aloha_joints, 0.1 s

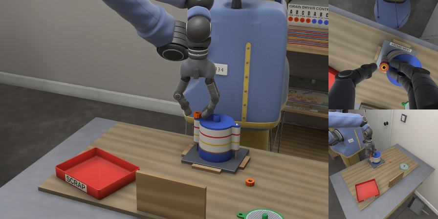R joints 139 31 -111 129 -68 35 95, 544 -87 173, 1 0 -100, -3 100 0, 31, tips 0 -27 177, 15 26 178, -15 26 178. Torso joints 448. Base. Camera 2094 104 874, -90 -17 -41, -18 98 -1
[2.430, 0.545, -1.939, 2.246, -1.193, 0.617, 1.655, 0.20, 0.000, -0.027, 0.177, 0.015, 0.026, 0.178, -0.015, 0.026, 0.178, 0.448, 0.000, 0.000, 0.000]

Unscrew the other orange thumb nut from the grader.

[2.416, 0.546, -1.924, 2.247, -1.208, 0.614, 2.058, 0.20, 0.000, -0.027, 0.177, 0.015, 0.026, 0.178, -0.015, 0.027, 0.178, 0.449, 0.000, 0.000, 0.000]
